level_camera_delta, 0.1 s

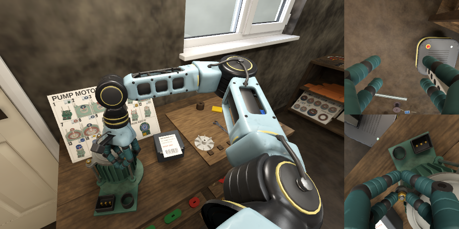R -147 386 273, -4 99 -16, -96 0 27, 0, tips 18 -7 130, 19 6 130, -19 13 131, -19 -12 132. L -451 333 -227, 0 100 0, 65 0 76, 56, tips 19 36 131, 19 -36 131, -19 -37 131, -19 36 131. Base. Head -49 37. Camera 574, 0 61 79, 100 0 0

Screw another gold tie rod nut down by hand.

R489500506499579501501t500502499i500497498m500496498r500508497 L499500500500500500499t500500500i500500500m500500500r500500500 B500500500 E501500
